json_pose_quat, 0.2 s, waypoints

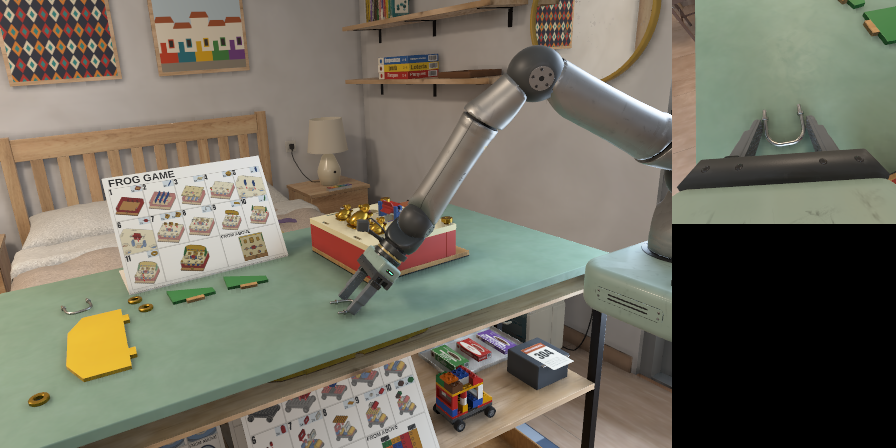R 385 596 16, 17 68 -71, 97 -24 0, 63. Base. Camera -516 1057 502, 86 -42 -29, -46 -89 -7
{"arm": {"position": [0.385, 0.596, 0.016], "rotation": [0.235, -0.728, -0.569, -0.301], "gripper": 0.063}, "base": [0.000, 0.000, 0.000]}

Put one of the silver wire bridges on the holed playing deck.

{"arm": {"rotation": [0.236, -0.728, -0.569, -0.301], "gripper": 0.046}}
